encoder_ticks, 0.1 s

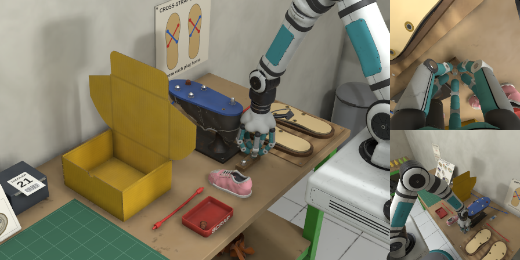R joints 8 31 125 -1 21 -97, 486 -62 864, 5 -1 -100, 1 100 -1, 26, tips 0 -21 147, 20 -6 147, 12 17 147, -12 17 146, -20 -7 146. Torso joints 722. Base. Camera -311 1224 1906, 52 -65 -55, -77 -64 3
2142,2405,3466,2041,2288,944,26,0,-21,147,20,-6,147,12,17,147,-12,17,146,-20,-7,146,722,0,0,2048

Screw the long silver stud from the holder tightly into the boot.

2143,2426,3463,2045,2267,940,26,0,-21,147,20,-7,147,12,17,146,-12,17,146,-20,-7,146,722,0,0,2048
